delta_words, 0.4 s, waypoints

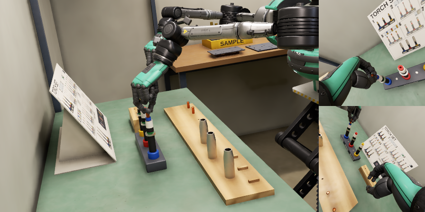R -38 336 1415, 0 100 0, -75 0 -66, 17, tips 15 31 124, 24 63 126, 6 63 125, -10 40 66, -21 39 59. L -75 352 1020, 1 100 -1, 93 0 38, 0, tips 18 -42 124, 24 -57 126, 6 -50 123, -10 -40 59, -21 -40 53. Base. Camera 519, -4 32 95, 99 12 0

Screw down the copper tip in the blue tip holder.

R right 0 tipaway 0 close 1t500500500i500501500m500500500r500500499l501500500 L left 1 down 1 near 1 cw 9 open 3t499504500i500499500m500497500r500500501l500500501 B500500500
